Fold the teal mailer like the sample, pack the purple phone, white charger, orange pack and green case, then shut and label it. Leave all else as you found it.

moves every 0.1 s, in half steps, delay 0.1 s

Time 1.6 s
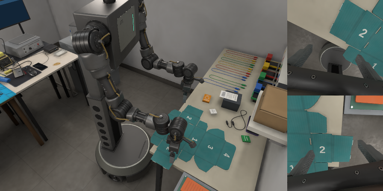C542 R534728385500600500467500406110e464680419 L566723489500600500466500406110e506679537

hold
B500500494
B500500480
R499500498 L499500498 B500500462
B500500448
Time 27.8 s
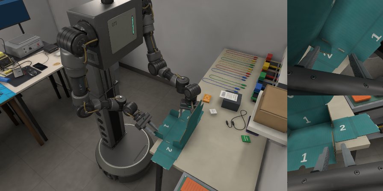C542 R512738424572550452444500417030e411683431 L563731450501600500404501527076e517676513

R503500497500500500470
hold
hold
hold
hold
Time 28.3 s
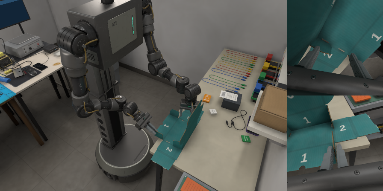C542 R512738424572550452444500417004e411683431 L563731450501600500404501527076e517676513

hold
hold
hold
R504498496508500515500
R510494493516500526500
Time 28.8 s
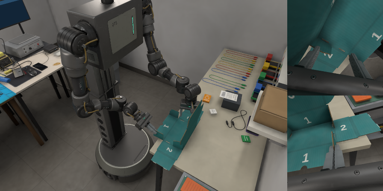C542 R513738424572550452444501417001e411683431 L563731450501600500404501527075e517676513

R515492490522500535500
R518492487524500536500
R522492485527500542500
R526492484530500544500e569500479
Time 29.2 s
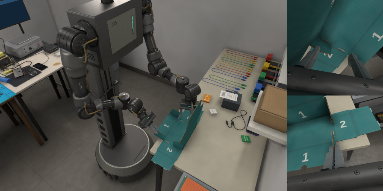C542 R515735423558571461444500417002e415684428 L563731450501600500404501527076e517676513

R529492483531502546500
R532494481533502547500
R535500478534502548500
R536506479533502547500
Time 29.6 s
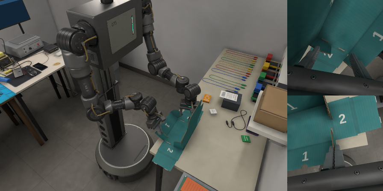C542 R519733419529594480445500416002e431683425 L563731450502600500404502527076e517676513

R535514480522504532500
R536520479510504515500
R536524479
R536530479
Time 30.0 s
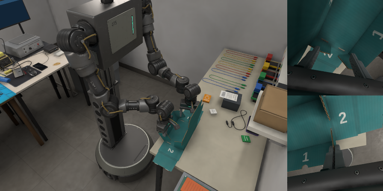C542 R525732416503600498445500417002e450679427 L563731450502600500404502527076e518676513

R532532481
R526534484
R522534488
R518532490
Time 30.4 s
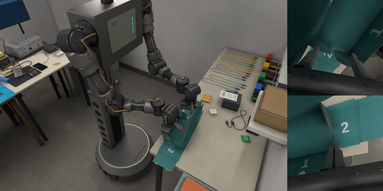C542 R531735412503600498444500417002e457677429 L563731450501600500404502527076e517676513

R511526494
hold
R504522498
hold
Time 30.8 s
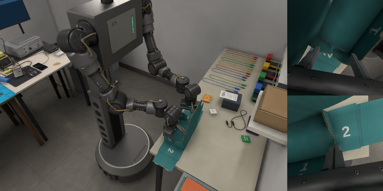C542 R533736411503600498445500417002e459676430 L563731450501600500404501527076e517676513

L500518503503500508500
L501514501508500515500
L503510500512500519500
L504510504510514518500
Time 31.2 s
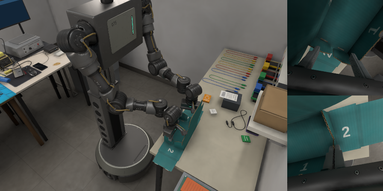C542 R533736411503600498444500417002e459676430 L564730450497600502404497527076e518675511

L506512511503528514500
L505514513499536510500
L505516513500536506500
L502520507497526500500
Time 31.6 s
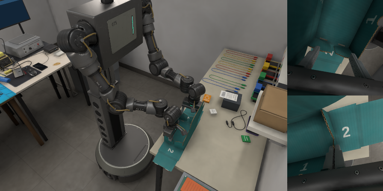C542 R533736411503600498445500417002e459677430 L565730452493600504411492545076e520674509

L500522503494514495500
L499524501494506492500
L500524500497502494500
L499526501497500497500
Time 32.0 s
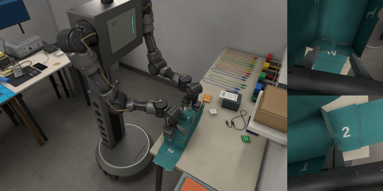C542 R533736411503600498444500417002e459676430 L565730453500600500415500553076e518676513

hold
hold
R504502498500500500500
hold
hold
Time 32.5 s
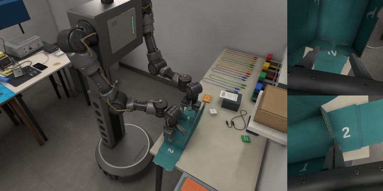C542 R533736410503600498444500417002e459676430 L565730453500600500415500553076e518676513

R504502498
hold
R504502498500500500514
hold
hold
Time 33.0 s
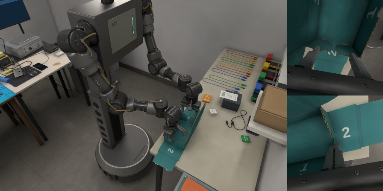C542 R533736410502600498445500417002e459676430 L565730453500600499415501553076e518676513

hold
R501502499499500499500
R503502497498502496500e486506498
Re483506495
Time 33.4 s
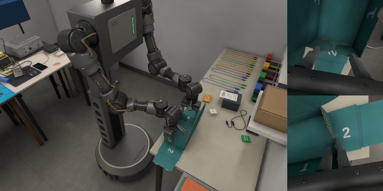C542 R533736410503600498445500417016e459676430 L566730453501600499415501553075e518676513

hold
Re488504492
hold
R501502499e491502492
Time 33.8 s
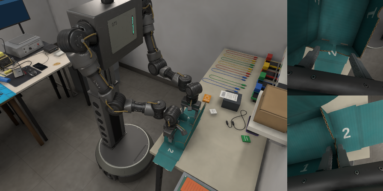C542 R533736410504600497444500417016e456677428 L566730453501600499415501553075e518676513

R501492501e493502493
R497478503
R494462492497498494500
R489452473494498486500
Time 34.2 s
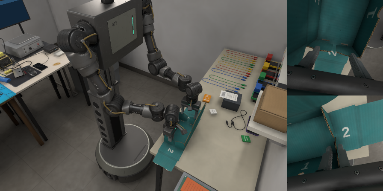C542 R533734411505600497444500417016e454678427 L566730453501600499415501553075e518676513

R475472441487498485500
R463506405478498491500
R457530385474496492500
R454536380473496488500
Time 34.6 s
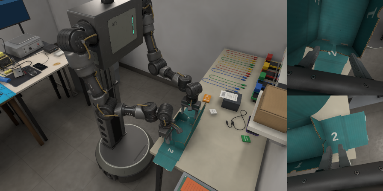C542 R527728399514598487445497417016e444680421 L566730453501600499415501553075e518676513

R455534384473496482500
R460532388474496481500e422494443
R470538415487498479500
R486548451504498479500
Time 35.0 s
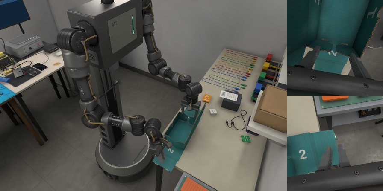C542 R517735374525591468447486417016e428680409 L566730453501600499415501553075e518676513

R498550484512498481500
R501546501512498487500
R506532508510498493500
R509516511
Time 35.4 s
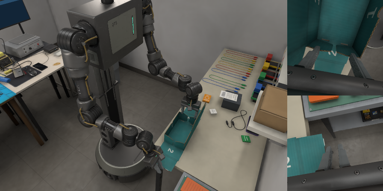C542 R515745368538589474447498416016e425681413 L566730453501600499415501553075e518676513

R512504511
R510500510
R506496505
R503488503
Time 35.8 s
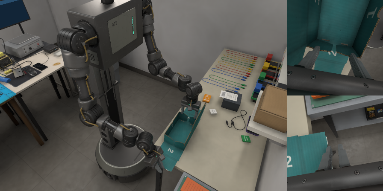C542 R517747370539589476447500415015e426682414 L566730453501600499415501553075e518676513

R504480504
R506474505
R509470511
R513466515
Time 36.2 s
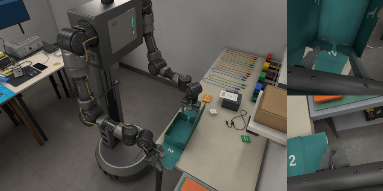C542 R517742370539589475447500415015e426682415 L566730453501600499415501553075e518676513

R516466521
R518470525
R518476525
R516484524
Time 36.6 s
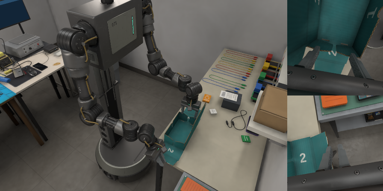C542 R519735374539589475447500415015e426682416 L566730453501600499415501553075e518676513

R506498505
R489516479
R480534462
R479548461
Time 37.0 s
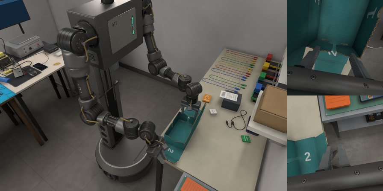C542 R519733374539589475447500415015e426682417 L566730453501600499415501553075e518676513

R484554471
R494554486
R504538504
R510518515
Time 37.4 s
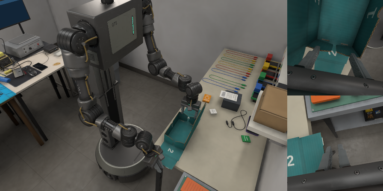C542 R516744368539589476447500415016e426682415 L566730453501600499415501553075e518676514

R513498515506500497500
R510486510512500493500
R512476511518500490500
R513472515521500489500
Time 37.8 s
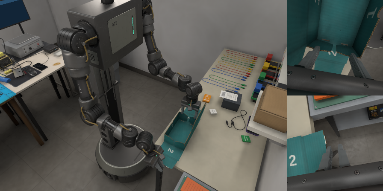C542 R517745371542588479447505415015e427682417 L566730453501600499415501553075e518676513

R516466521519500488500
R518462525518500490500
R521460530514500491500
R527460536512500493500
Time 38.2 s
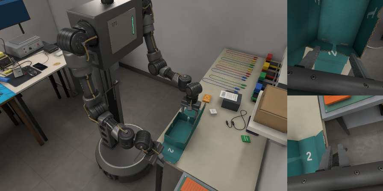C542 R520737375549587492448522417015e433683423 L566730452501600499415501553075e518676513

R534460540511500491500
R539462540507502490500
R535472530504502493500
R520488513
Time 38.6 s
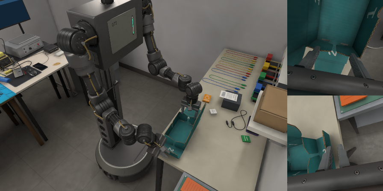C542 R526728383555583498449531420015e439682430 L566730452501600499415501553075e518676513

hold
hold
R523494513503500494539
R542486528502500489500
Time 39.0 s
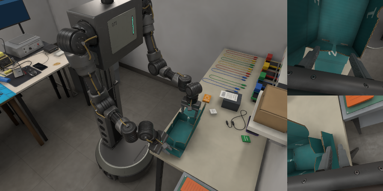C542 R527726385556583498450533420015e440682431 L565730452501600499415501553075e518676513

R549492538502502489500
R548504542502502489500
R550516547502504489500
R553522549500504492500
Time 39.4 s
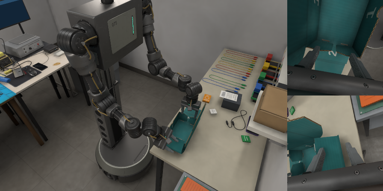C542 R536724393563578500452538421054e441682435 L565730452501600499415501553075e518676513

R547528552494502497500
R535530547487502505500
R521540536478500515500
R515554528472498524500
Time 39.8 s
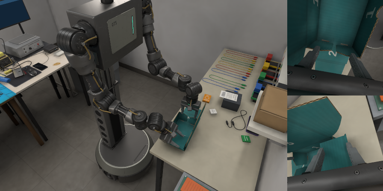C542 R545727402565575493451535420055e440682438 L565730452501600499415501553075e518676513

R508568515473498526500 L501526501
R502578504477498525500
R510506495501500501500 L508506497501500501500 B500500500
R508506494510500498500 L510506495501500501500
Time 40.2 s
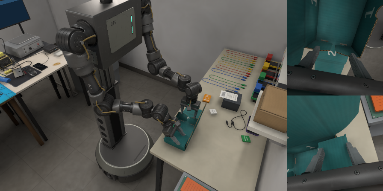C542 R547728405556578472447507415056e442682430 L565730453501600499415501553075e518676513

hold
L499508501
hold
hold
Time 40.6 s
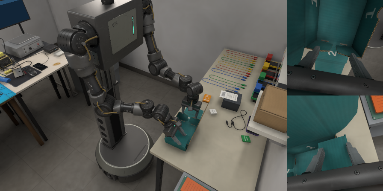C542 R548727404557578474447510416054e441682431 L566730452500600500415500553076e518676513

L500510503
L500514503
L499520501
L499526501
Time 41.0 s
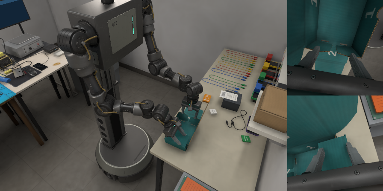C542 R548727404557578475448511416054e441682431 L566730452500600500415500553076e518676513

L500530503
L500530503
hold
hold
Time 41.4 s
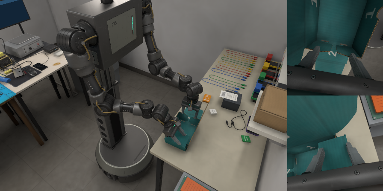C542 R548727404557578475447511416054e441682432 L566730452501600500416501554075e519675513

L500530503500500500488
hold
hold
hold
hold
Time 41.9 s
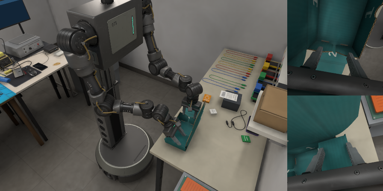C542 R548727404557578474447511416055e441682431 L566730452501600500416501554062e519676513

hold
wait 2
R503510506504496507500
R507510510507492512500
R509510514503494511500
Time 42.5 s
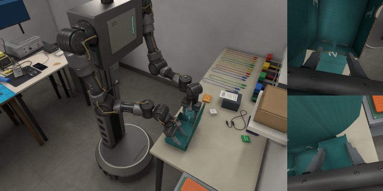C542 R548727405555580476449510415055e442682431 L566730452501600500416501554062e519676513

R510512515499498507500
R510514515496500507500
R509514514493500507500
R506518508486500512500
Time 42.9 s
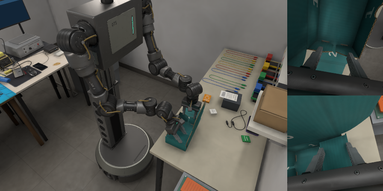C542 R550727408552582474450505414055e445681430 L566730452501600499416501554062e519676513

R504522504478500518500
R501524501472500521500
R501524499471500522500
R500522497472500521500
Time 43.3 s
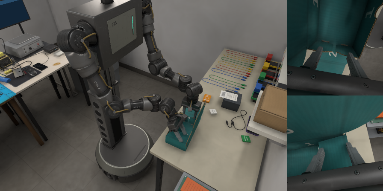C542 R550729409542580458450482415055e454678424 L566730452501600499416501554062e519676513

R498520496475500518500
R500516494486502512500
hold
hold
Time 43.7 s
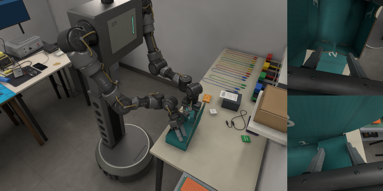C542 R550730409534576445453463420055e464674425 L566730452501600499416501554062e518676513

R503504497500500500500
hold
hold
R503504497
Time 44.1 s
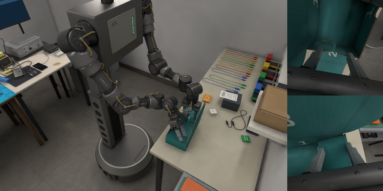C542 R550730409535576444453463420054e465674426 L566730452501600499416501554062e518676513

R504502498500500500500
hold
hold
hold
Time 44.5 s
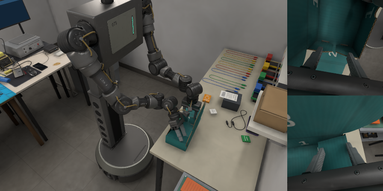C542 R550730409535575444453463420054e465674425 L566730452501600499416501554062e519676513

R503504497501500501515
R501508496500500503500
R497510494499500504500
R493510488
R494506483504500501500
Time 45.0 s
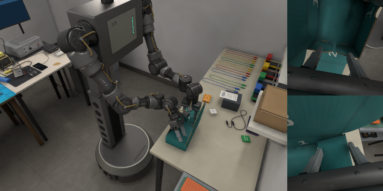C542 R550731409534576444453462420069e465674425 L566730452501600499416501554062e519676513

R495516485517500494500
R497526486526500486500
R497532486529500483500
R497532486529500483500
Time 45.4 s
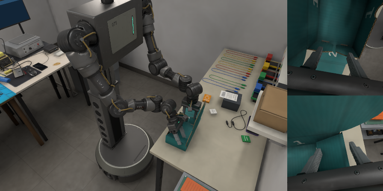C542 R548734406538580453452474417069e457677423 L566730452501600499416501554062e518676513

R494536483529500483500
R492538482525500485500
R495528487515500490500
R500512494
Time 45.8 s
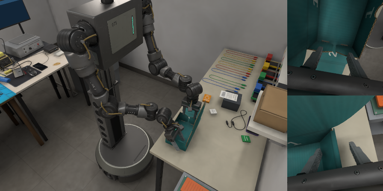C542 R547740403548583470450497414069e446681427 L566730452501600499416501554062e519676513

hold
R503504497501500501500
hold
hold
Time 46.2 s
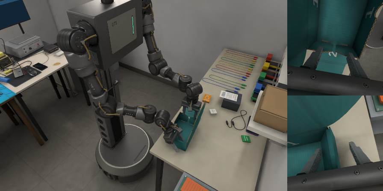C542 R546741403549582472450501414070e445681427 L566730452501600499416501554062e519676513

R506500500497500500460
R507500498497500500460
R507502498497500500460
R506506497500500500460
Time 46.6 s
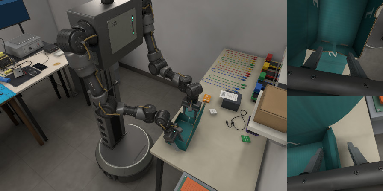C542 R547741403549582471450500414054e445681427 L566730452501600499416501554062e519676513

R503506494500500500460
hold
hold
R503508497497500503500
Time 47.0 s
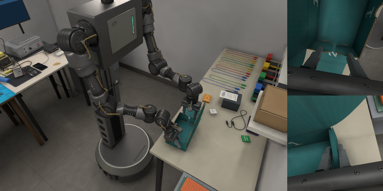C542 R547741403550582472449501414009e445681427 L566730452501600499416501554062e519675513

hold
hold
R503510497
R503514497
R503516497
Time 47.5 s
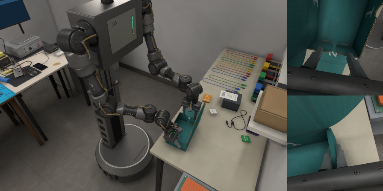C542 R547741402550582471449500414008e445681427 L566730452501600499416501554062e519676513

R503520497
R503526497
R503532497
R503538497
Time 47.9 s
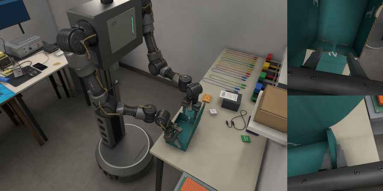C542 R547741402550582471449500414008e445681427 L566730452501600499416501554062e519675513

R503542497
R503542497501500501509
hold
L499526504501500501500
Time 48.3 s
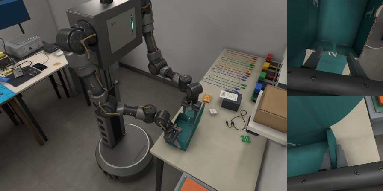C542 R547742402550581470449500414009e446681427 L566730452501600499416501554062e519675512

R505522494
hold
hold
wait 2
Le507500504
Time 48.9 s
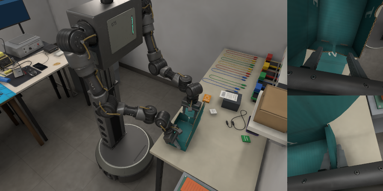C542 R546744403549583472449500414009e446681427 L566730452501600499416501554062e519675512

hold
Le514496502
L499526504501500501500
Le520494502
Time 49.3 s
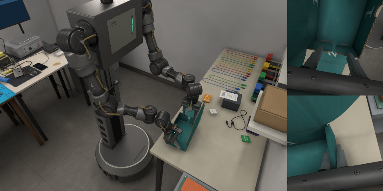C542 R546744403548583472449500414009e446681427 L566730452501600499415501553062e521674511

L500524503501500501460e523494502
R508520494 L497510503501500501460e508496500
L497490506500498500460e487502493
R507518496 L506482514496486499460e475510504
